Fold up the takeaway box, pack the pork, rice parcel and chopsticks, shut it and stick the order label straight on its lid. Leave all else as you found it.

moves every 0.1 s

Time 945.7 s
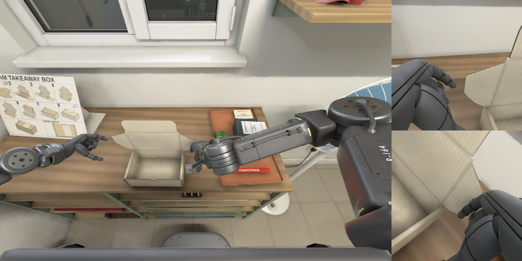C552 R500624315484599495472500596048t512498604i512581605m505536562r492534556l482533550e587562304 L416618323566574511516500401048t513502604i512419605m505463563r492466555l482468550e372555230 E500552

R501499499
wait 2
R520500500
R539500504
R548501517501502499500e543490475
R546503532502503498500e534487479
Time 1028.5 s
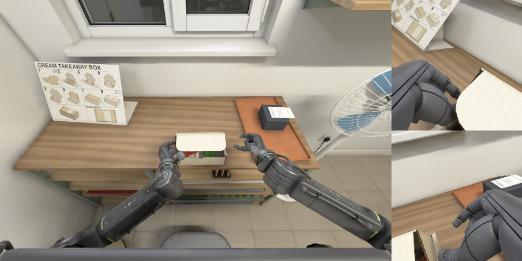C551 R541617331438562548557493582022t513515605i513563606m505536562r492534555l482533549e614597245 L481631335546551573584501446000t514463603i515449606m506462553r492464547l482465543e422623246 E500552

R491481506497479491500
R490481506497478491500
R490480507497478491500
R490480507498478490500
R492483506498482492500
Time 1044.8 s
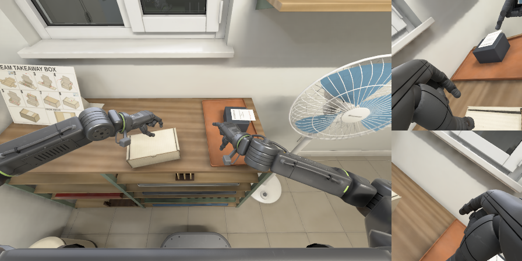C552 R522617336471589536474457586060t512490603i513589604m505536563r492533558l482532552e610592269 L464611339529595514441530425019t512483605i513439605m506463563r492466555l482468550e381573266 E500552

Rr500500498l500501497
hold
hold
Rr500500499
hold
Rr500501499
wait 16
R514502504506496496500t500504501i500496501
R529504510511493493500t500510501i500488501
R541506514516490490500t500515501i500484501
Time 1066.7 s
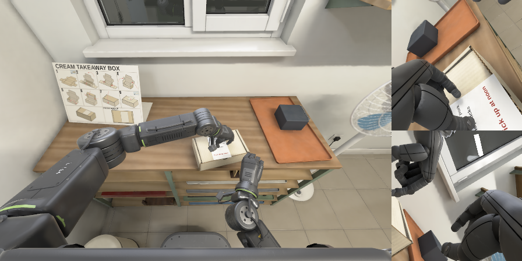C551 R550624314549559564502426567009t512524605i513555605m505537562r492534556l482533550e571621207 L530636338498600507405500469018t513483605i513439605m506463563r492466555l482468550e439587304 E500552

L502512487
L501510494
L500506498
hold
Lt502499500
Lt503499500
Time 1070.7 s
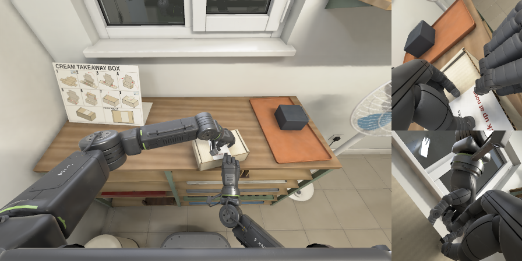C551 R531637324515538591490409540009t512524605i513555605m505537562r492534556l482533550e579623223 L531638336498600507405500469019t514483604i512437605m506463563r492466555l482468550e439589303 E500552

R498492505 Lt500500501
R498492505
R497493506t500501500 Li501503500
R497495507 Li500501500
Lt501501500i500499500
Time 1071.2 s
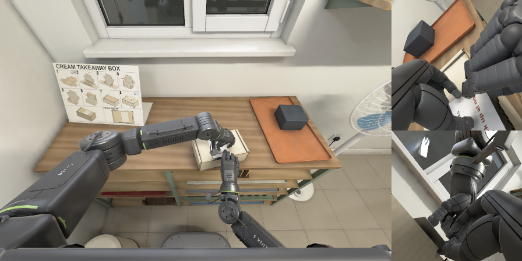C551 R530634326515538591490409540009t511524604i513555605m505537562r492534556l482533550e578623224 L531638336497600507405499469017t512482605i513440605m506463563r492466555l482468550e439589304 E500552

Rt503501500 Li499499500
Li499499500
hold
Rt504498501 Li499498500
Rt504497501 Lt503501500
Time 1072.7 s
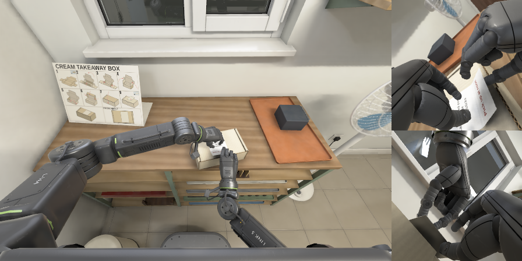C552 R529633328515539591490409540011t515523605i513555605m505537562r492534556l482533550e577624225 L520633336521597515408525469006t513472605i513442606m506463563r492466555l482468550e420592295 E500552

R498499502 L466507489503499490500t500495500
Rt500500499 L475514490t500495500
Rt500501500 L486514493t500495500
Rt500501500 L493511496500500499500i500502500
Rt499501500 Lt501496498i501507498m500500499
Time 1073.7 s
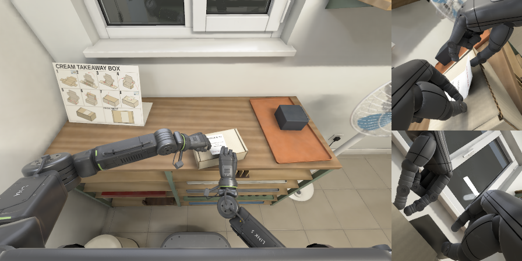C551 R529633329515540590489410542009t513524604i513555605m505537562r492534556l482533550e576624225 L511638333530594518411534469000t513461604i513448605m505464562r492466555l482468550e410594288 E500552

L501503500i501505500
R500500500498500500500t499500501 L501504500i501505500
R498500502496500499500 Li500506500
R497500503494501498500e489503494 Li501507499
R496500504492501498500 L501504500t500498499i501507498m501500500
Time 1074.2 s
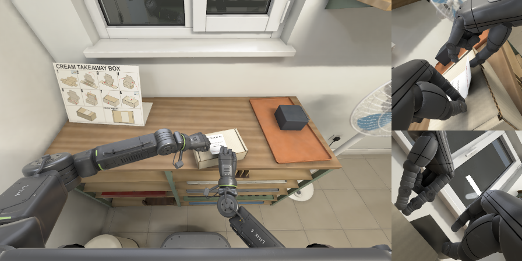C551 R529634330516543589489412545009t512524605i513555605m505537562r492534556l482533550e575624225 L511638334530594518411534469000t513461604i513452607m505463562r492466555l482468550e411594289 E500552

R495500504492501498500t500500499 Lt501495498i502510496m501500498r500500499l500499499
R495500504492500498500 Lt501490496i502514494m500500497r500500497l501500498
R495500504492500498500 Lt501490496i502515494m500500497l501500498
R495500504491500498500 Lt501491496i502514495m500500497l501500498
R496500503493500499500 Li503513495m500500497r500500498l500500498
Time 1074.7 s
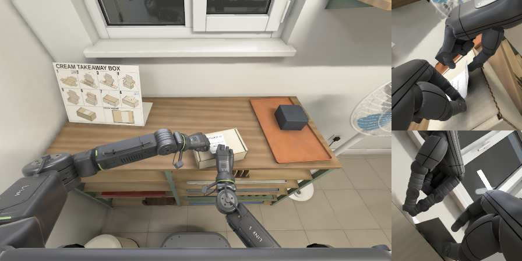C551 R526634332518553583487418555009t512524604i513555605m505537562r492534556l482533550e569626223 L511638334530594518411534469000t513460604i513453606m505463559r492466552l483467547e411594288 E500552

R498500501495500499500 Lt501492496r500500498l500500498
R499500500 Li502513495m500500497r500500498l500500498
Lt501493496i500512495r500500498l500499498
Li500511495m500500498r499500498
Lt501494496m500500498r499499498l500499499
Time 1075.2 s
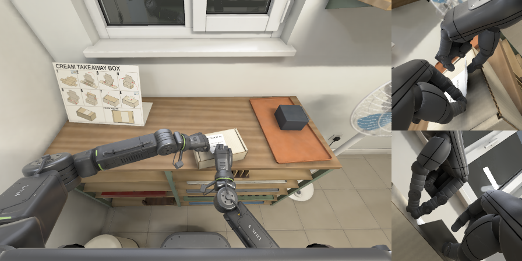C551 R526634332519556581486420559009t512524604i513555605m505537562r492534556l482533550e568626223 L511638334530594518411534469000t513460602i517454606m505463555r492466549l482466544e411594288 E500552

Li500510496l500499499
Rt500504500i500497500 Lm500499498r500499499
Lt500494497r500499499l500499499
Rt500504500i500496500 Lt500495497r500499499
Rt500504500i500496500 Li500509497r500499499
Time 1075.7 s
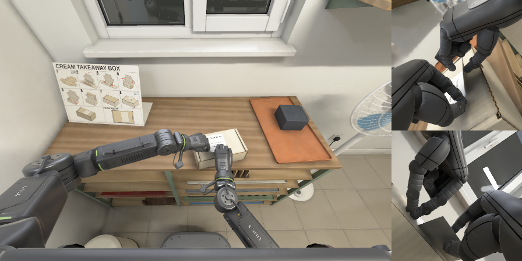C551 R526634332519556581486420559004t513528604i513552605m505537562r492534556l482533550e567626223 L511638334530594518411534469000t513461601i516455605m505462553r492465547l482465543e411594288 E500552

Ri500496500 Li501509497r500499499
Rt500504500i500496500 Li501508497
Rt500504500i501496500 Li500509496
Rt500504500i501496500 Lt501493498i499510496
Rt500504500i501496500
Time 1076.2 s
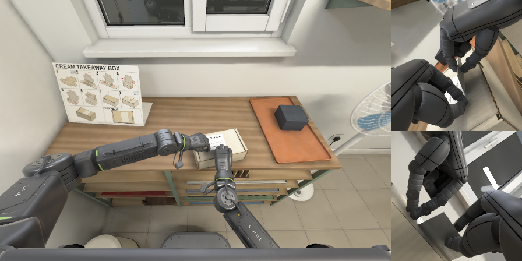C551 R526634332519556581486420559000t513533604i514546605m505537562r492534556l482533550e567626223 L511638334530594518411534469000t512461601i517455605m505462553r492464547l482465543e411594288 E500552

Rt500504500i500496500 Lt501492498i499510496
Rt501505498i501494498r500500499l500500499 Li499511496
Rt501512495i502487494m500500497r500500497l500500498 Lt502492498
Rt502518492i503484492l501500498 Li500512495
Rl501500498
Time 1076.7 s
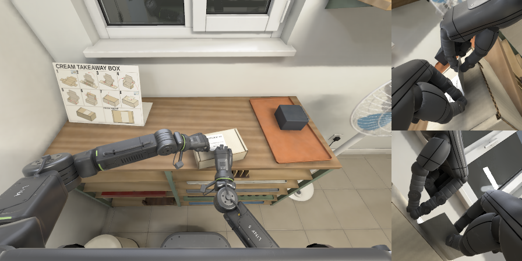C551 R526634332519556581486420559000t512535604i514543605m505537559r492534553l482533548e567626223 L511638334530594518411534469000t511459602i516455606m505462553r492464547l482465543e411594288 E500552

Ri503485493m500500497r500500498l501500498
R500501499r500500498
R501502498m500500497r500500498l500500498 Lt502492498i499513495
R501503497499500500500m500500497r500500498l500500498
R501503497r500500498
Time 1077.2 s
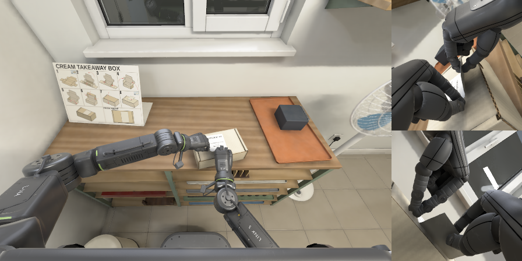C551 R526635331519556580486421559000t512536604i514543605m505537555r492534550l482533546e568626223 L511638334530594518411534469000t510459603i513453606m505462553r492464547l482465543e411594288 E500552

R500503497
Rm500501498r499501498l500501498 Lt502500500i501506498
R500502498 Lt502501499m500500502r500500501l500500501
R500501499 Lm500501503r500501502l500501502
L500502500t502499499i502508498m500501503r500501503l501501503
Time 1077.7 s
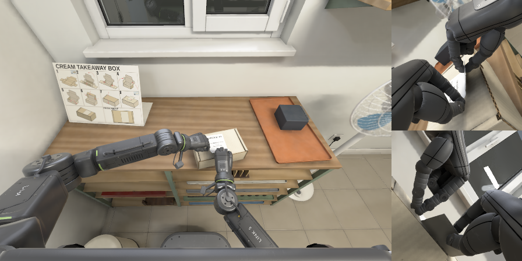C551 R526636331519557580486421559000t512536604i514543605m505538553r491534548l482534544e568626222 L511638334530594518411534469000t511460602i514453606m505463555r492465548l482466544e410594288 E500552

R500499500498500499500t503516493r500501499l500501499 Lt503495498i503512496l501501501
R500496502496500499500 Lt503494497i503513495m500500499r500499500l500500499
R500492503495500498500 Lt502494497r500499498
R499490503494500498500 Lm500499498
R499489503495500499500 Lt502493498l500499499
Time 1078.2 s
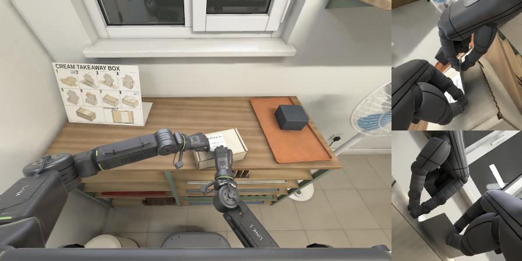C552 R526634331520561577485425564000t513536604i514543605m505538553r492535547l482535543e566626222 L511638334530594518411534469000t511459601i518455606m505463554r492464548l482466544e410594288 E500552

R499488503 Lm500499499r500500499
R499488503 Li498511495m500500499
R499488504
R499490503
Lt504493498
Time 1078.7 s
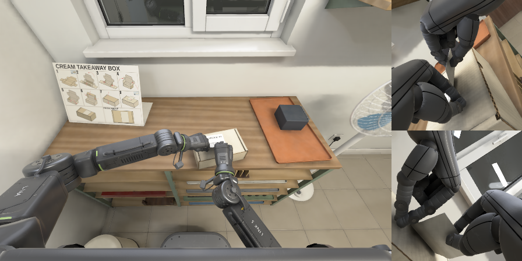C551 R525629333520563575485426565000t512536604i514543605m505538553r492535547l482535543e565626224 L511638333530594518411534469000t509458602i514456605m505462553r492464547l481465543e410594288 E500552

Li501512495
hold
Lr500499499
Lt506493498
hold
R499497501
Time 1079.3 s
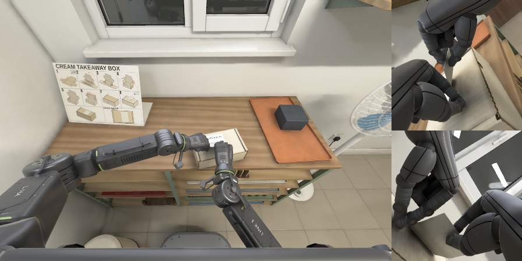C551 R525629333520563576485426565000t512536604i514543605m505538553r492535547l482535543e565626224 L511638333530594518411534469000t508458602i514456605m505462553r492463547l481465543e410594288 E500552

R499492503
R498487505e504501513
R498484507499500500500e508501518 Lt505500501i501504499
R498482507500500499500e508501519 Lt505501500m500500501r500501501l501500501
R499481508 Li502504499m500501502r500501502l501501502
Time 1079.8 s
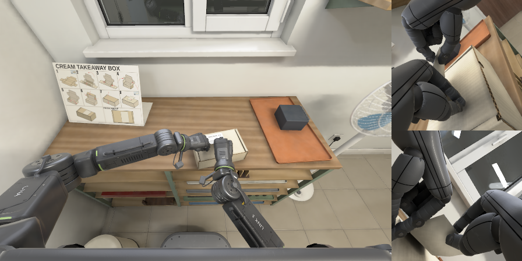C551 R525625335520563575485426566000t513536604i514543605m505538553r492535547l482535543e567627229 L511638333530594518411534469000t508458602i514454606m505462553r492464547l482465543e411594288 E500552

R499482509502500500500 Lt504502500m500501503r500501503
R499481511 Lt504500500i501506498m500501503r500501503l500501502
R499484509502500501500 Lt504495498i501511496m500500501r500500501l500500501
Lt504493498i501513495m500499499r500500499l500500499
Lm500500498r500500498
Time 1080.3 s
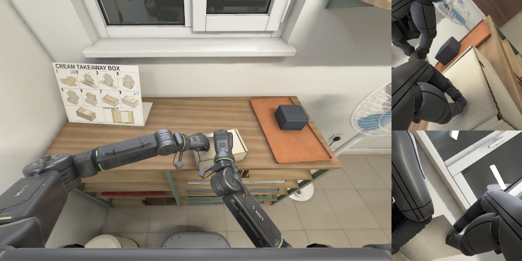C552 R524618339520561576485425564000t513536604i514543605m505538553r492535547l482535543e566627233 L511638334530594518411534469000t509459602i516455606m505463556r492465550l482466545e411594288 E500552

Lm500500498r499500498
Lm500500498l500499499
Lt505493498i500512495r500499499l500499499
Lr500499499
R502500497504500501500 L497495499t505495499i500510496
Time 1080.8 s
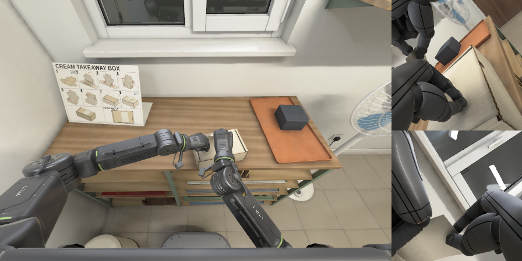C552 R524618339520561577485425564000t513536604i514543605m505538553r492535547l482535543e566627234 L511638333530594518411534469000t508458602i516456605m505462553r492464548l482465543e410594288 E500552

R504502494511500503500 L493484501t505504501i500502498m500500502r500500501l500500501
R506505490517499504500 L491475506499501504500t505514502i499492500m500501506r500502506l501502505
R507508486520499505500 L492474512498501509500t504516502i498489501m500501505r500502507l501503505
R507514485521498505500 L496479517496501514500m500500505l500501505
R507519485521498505500 L500484522494501518500i498495500m500500504r500501503l500500503
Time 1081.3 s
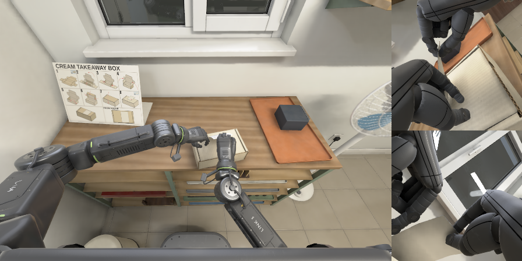C551 R527619336517546587489413548000t513536604i514543605m505538553r492535547l482535543e568626227 L508631337523596516409527469005t512473605i514448606m505463559r492466554l482468548e410588292 E500552

R506522486520497505500 L504488524493501519500m500500502r500500502l500500501
R505523487517497504500 L509491525494501519500m500500502l500500501
R504523489512498503500 L514495521495501516500
R502522491 L518499516497501512500
R502522493504499501500 L521503511
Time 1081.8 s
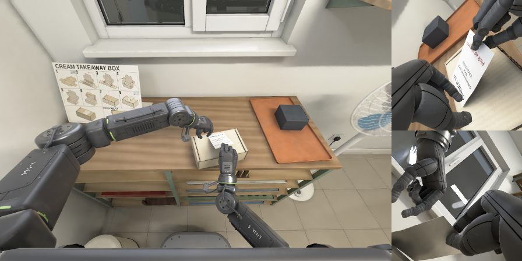C552 R528628332513528595493404529000t513536604i514543605m505538553r492535547l482535543e575625228 L510629345500600507405503469008t512476605i513446605m505463562r492466556l482467550e422580302 E500552

R501522494 L523506508e529497511
R501518496 L524507506500500501500
L524507505
R500505498 L520506503
L513504502
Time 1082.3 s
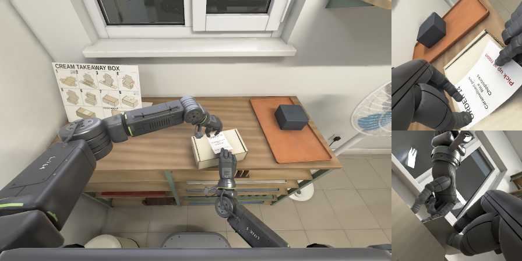C552 R528634330512526596493404527000t512536604i514543605m505538553r492535547l482535543e576625230 L519631348498600506405500469008t512476605i513446605m505463562r492466556l482467550e432580305 E500552

hold
hold
hold
hold
R499499501497502501500 L502502501
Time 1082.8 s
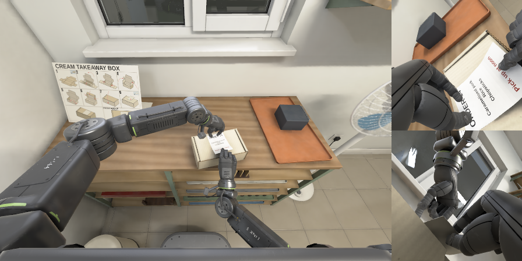C552 R529635330512526596493404527000t512536604i514543605m505538553r492535547l482535543e576625230 L521632349498600507405500469008t512476605i513446605m505463562r492466556l482467550e434580306 E500552

R499497502494503503500 L506504503
R498496504491503504500 L508506505
R497496504490503504500 L509506505
L507504504
hold
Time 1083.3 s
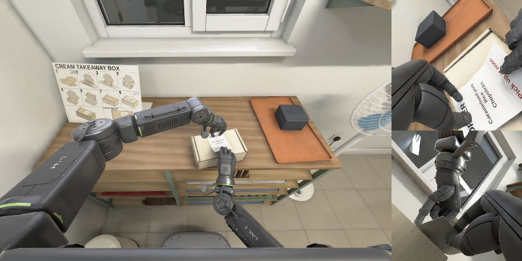C552 R528634332514537592498407537000t512536604i514543605m505538553r492535547l482535543e572625227 L524634351498600507405500469008t512476605i513446605m505463562r492466556l482467550e438581306 E500552

hold
hold
hold
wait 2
R499499499
L499499500
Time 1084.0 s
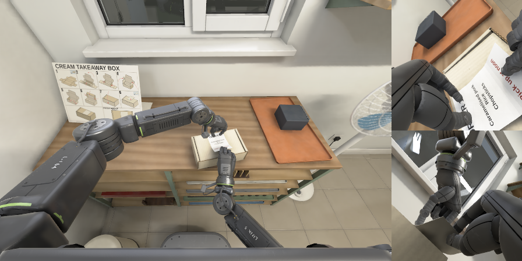C552 R528634332514537592498407538000t512536604i514543605m505538553r492535547l482535543e571626227 L524634351498600507405500469008t512476605i513446605m505463562r492466556l482467550e439581306 E500552

hold
R499499499
hold
hold
L499503499
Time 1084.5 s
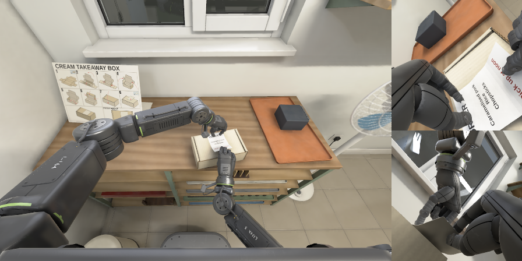C552 R528634332514537592498407538000t512536604i514543605m505538553r492535547l482535543e571626227 L524634351498600507405500469008t512476605i513446605m505463562r492466556l482467550e439581306 E500552

L499507498
L499510498
L500511499
L500508499
hold
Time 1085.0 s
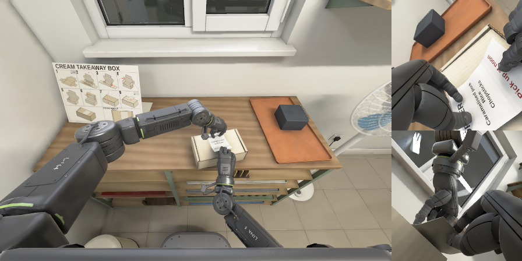C551 R528634332514537592498407538000t512536604i514543605m505538553r492535547l482535543e571626227 L524637351498600507405500469008t512476605i513447605m505463562r492466556l482467550e439583306 E500552

hold
Li500499501
Lt501501500i500498501
hold
Rt503513495i502489496r500501500
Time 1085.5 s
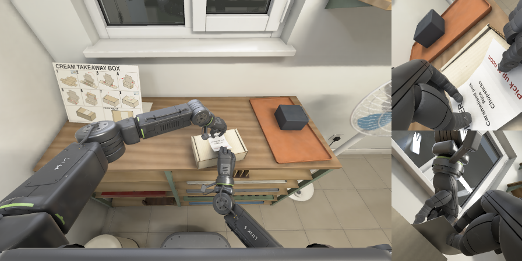C551 R528634332514537592498407538000t512536604i514543605m505538553r492535547l482535543e571626227 L524637352498600507405500469008t512476604i513447605m505463562r492466556l482467550e440583306 E500552

R500498500t501504499i501496499r500501500 Lt501500500
R500497500t500499500i500501500r500499500 Li499497501
R500496500t500498500r500499500
R500496500t500498500i500502500 Lt502500500i499496500
Rt500498500i499502500
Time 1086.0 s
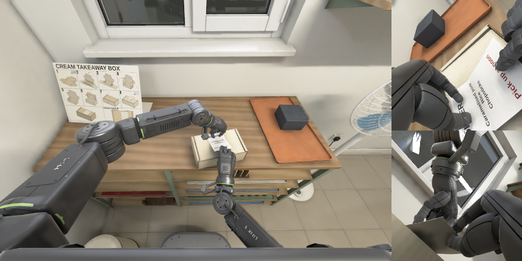C551 R528633332514537592498407538000t512533604i514545605m505538553r492535547l482535543e572626227 L525637352498600507405501469008t512476604i513447605m505463562r492466556l482467550e439583306 E500552

R500498499t500494500i499506500m500500501r500500501l500500501
Rt500491500i499508500m500501503r500499503l501498502 Li499496501
R500499499t500490500m500499506l500499503 Lt501498500i500501500
Rt500492499m500497505r500499506 Lt501493499i501506499m500500498r500500498l501500498
Ri499502500m500499505l500499505 Lt502488497i502510497m500500497
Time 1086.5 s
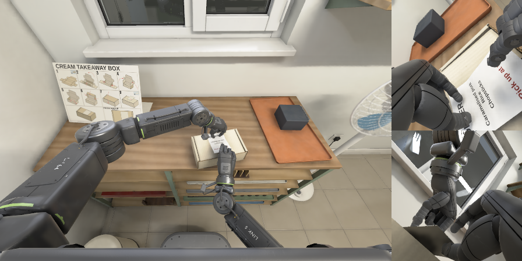C551 R528632332514537592498407538011t512522604i513553605m505537558r492534551l482534545e572626227 L524637352498600507405500469008t512476604i513447605m505463562r492466555l482467550e440583306 E500552

Rt500498500m500499503 Lr500500497
Rt501500500m500500502r500500502 Lt500501501i499494502m500500502r500500501l500500501
Rt501501500m500500502 Lt500506502m500500502
Rt501503500 Lt499509502
Lt500510502i499492502m500500501
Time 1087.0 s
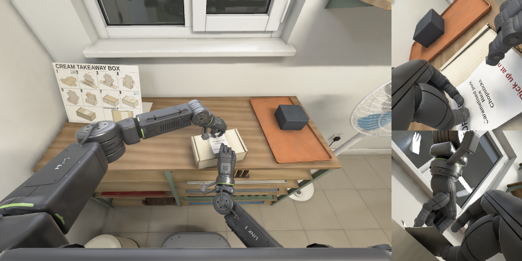C551 R528632332514537592498407538012t513521604i513554605m506536562r492533555l482532550e571626227 L524637352498600507405500469000t513470603i514451604m505463562r492466555l482467550e439583306 E500552

Rt499503500 Lt500510502i498492502
Rt499503501 Lt500510502i498491502
R501499495 Lt500510502i498490502
R503498488 Lt500511502i498489502
R505497479 Li498489502
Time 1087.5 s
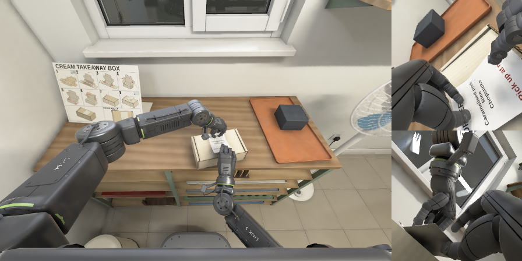C551 R528632331514537592498407538009t514523605i513554605m506536562r492533555l482532550e572625226 L525637351498600507405500469004t513473604i513449605m505463563r492466555l482467550e440583306 E500552

R508495469 Lt500511502i498489502
R514492464 Lt499509501
R523487464t500500499
R524486470
R518489481
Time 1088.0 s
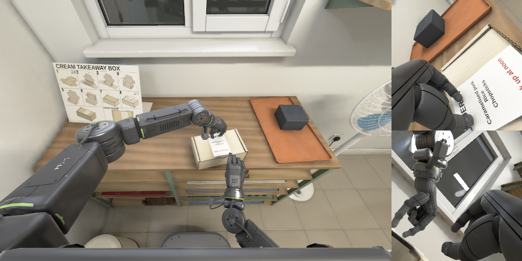C551 R534629319514538592498408538008t513525604i513554605m506536562r492533555l482532550e581620216 L524637352498600507405500469012t513480605i513446606m505463563r492466555l482467550e440583306 E500552

Lt499504501
Lt499503501
Lt499502500i499492500
Lt499501500
hold
